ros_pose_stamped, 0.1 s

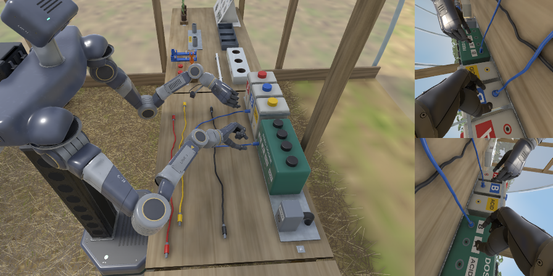R 635 -11 100, 85 -15 -51, 23 97 11, 22, tips 15 21 124, 15 72 125, 6 44 73, -10 41 66, -21 39 59. L 633 245 100, 78 21 -59, -27 96 -2, 22, tips 15 -21 125, 15 -72 125, 7 -44 74, -10 -40 66, -22 -39 59. Base. Camera 448 -692 845, 4 69 -72, 100 -5 0
right_pose: {position: {x: 0.6346, y: -0.0108, z: 0.1004}, orientation: {x: 0.131, y: 0.860, z: -0.010, w: 0.493}}
right_gripper: {position: 0.0220}
right_thumb: {thumb_x: 0.0152, thumb_y: 0.0211, thumb_z: 0.1238}
right_index: {index_x: 0.0154, index_y: 0.0721, index_z: 0.1251}
right_middle: {middle_x: 0.0061, middle_y: 0.0442, middle_z: 0.0730}
right_ring: {ring_x: -0.0100, ring_y: 0.0407, ring_z: 0.0655}
right_little: {little_x: -0.0213, little_y: 0.0390, little_z: 0.0594}
left_pose: {position: {x: 0.6333, y: 0.2450, z: 0.0997}, orientation: {x: -0.126, y: 0.884, z: 0.054, w: 0.447}}
left_gripper: {position: 0.0215}
left_thumb: {thumb_x: 0.0149, thumb_y: -0.0215, thumb_z: 0.1246}
left_index: {index_x: 0.0152, index_y: -0.0721, index_z: 0.1255}
left_middle: {middle_x: 0.0067, middle_y: -0.0439, middle_z: 0.0739}
left_ring: {ring_x: -0.0097, ring_y: -0.0401, ring_z: 0.0662}
left_little: {little_x: -0.0217, little_y: -0.0394, little_z: 0.0590}
base: {forward: 0.0000, left: 0.0000, turn_left: 0.000}

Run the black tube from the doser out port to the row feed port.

right_pose: {position: {x: 0.6235, y: -0.0367, z: 0.1081}, orientation: {x: 0.206, y: 0.839, z: -0.033, w: 0.503}}
right_gripper: {position: 0.0212}
right_thumb: {thumb_x: 0.0152, thumb_y: 0.0212, thumb_z: 0.1238}
right_index: {index_x: 0.0153, index_y: 0.0716, index_z: 0.1251}
right_middle: {middle_x: 0.0061, middle_y: 0.0432, middle_z: 0.0738}
right_ring: {ring_x: -0.0101, ring_y: 0.0407, ring_z: 0.0657}
right_little: {little_x: -0.0210, little_y: 0.0394, little_z: 0.0595}
left_pose: {position: {x: 0.6214, y: 0.2496, z: 0.1078}, orientation: {x: -0.199, y: 0.873, z: 0.082, w: 0.437}}
left_thumb: {thumb_x: 0.0152, thumb_y: -0.0210, thumb_z: 0.1248}
left_index: {index_x: 0.0154, index_y: -0.0722, index_z: 0.1258}
left_middle: {middle_x: 0.0066, middle_y: -0.0440, middle_z: 0.0741}
left_ring: {ring_x: -0.0098, ring_y: -0.0398, ring_z: 0.0658}
left_little: {little_x: -0.0207, little_y: -0.0394, little_z: 0.0600}
base: {forward: -0.0001, left: 0.0000, turn_left: 0.000}
